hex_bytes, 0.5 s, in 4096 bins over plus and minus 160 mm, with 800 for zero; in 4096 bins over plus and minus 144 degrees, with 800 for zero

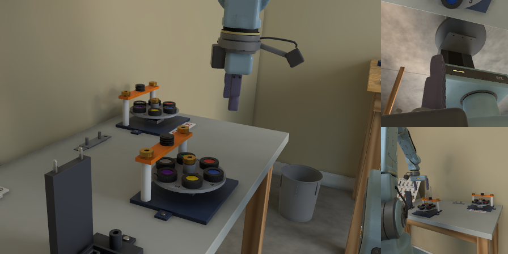R 82 170 643, -1 100 1, -2 -1 100, 72. Base. Camera 367, 2 32 95, 100 -5 0

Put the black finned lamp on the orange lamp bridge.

62D7598508078047D3006800800800
